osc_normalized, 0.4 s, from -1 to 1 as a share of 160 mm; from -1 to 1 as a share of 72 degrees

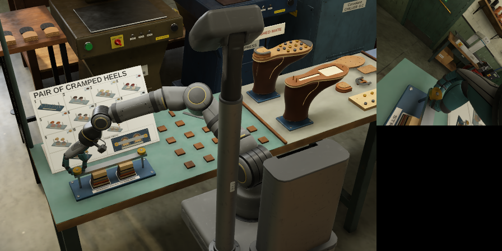R 429 447 93, 0 -1 -100, 26 97 -1, 22, tips 9 22 104, 19 56 105, 3 57 105. Base. Camera -814 614 1133, 73 -34 -59, -43 -90 -2

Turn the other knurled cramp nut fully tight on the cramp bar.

[-0.002, -0.002, 0.000, -0.002, -0.004, -0.426, 0.85, 0.003, 0.018, -0.010, 0.000, 0.000, 0.000, 0.000, -0.006, -0.002, 0.000, 0.000, 0.000]
